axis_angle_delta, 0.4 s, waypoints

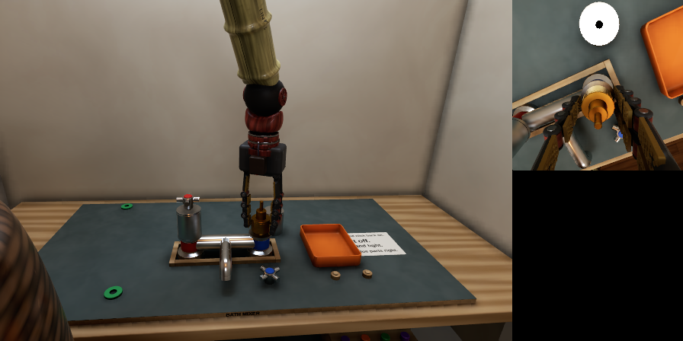R 622 -218 98, 0 0 -100, -14 -99 0, 49. Base. Camera -3 -287 448, 93 12 -34, 14 -99 3

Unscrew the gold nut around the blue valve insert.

position: 0.0 0.1 0.1; rotation: -0.15 -0.99 0.06 0.2; gripper: 3.2
base: 0.0 0.0 0.0
